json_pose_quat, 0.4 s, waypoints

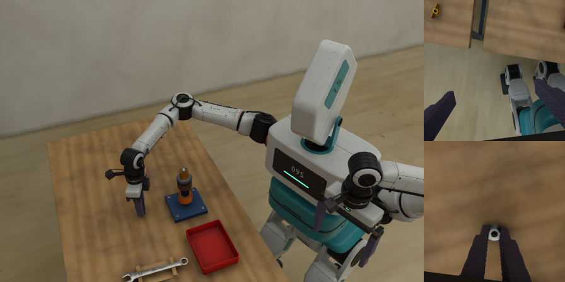R 500 -406 19, 0 0 -100, -68 -73 0, 17. L 279 247 300, 0 0 -100, 0 -100 0, 128. Base. Camera 924 501 1129, -50 -59 -63, -76 65 0
{"right": {"position": [0.500, -0.406, 0.019], "rotation": [0.000, -0.931, 0.366, 0.002], "gripper": 0.017}, "left": {"position": [0.279, 0.247, 0.300], "rotation": [0.000, -1.000, 0.000, 0.000], "gripper": 0.128}, "base": [0.000, 0.000, 0.000]}

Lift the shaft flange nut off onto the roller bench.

{"right": {"position": [0.500, -0.406, 0.016], "rotation": [0.001, -0.931, 0.366, 0.002], "gripper": 0.034}}
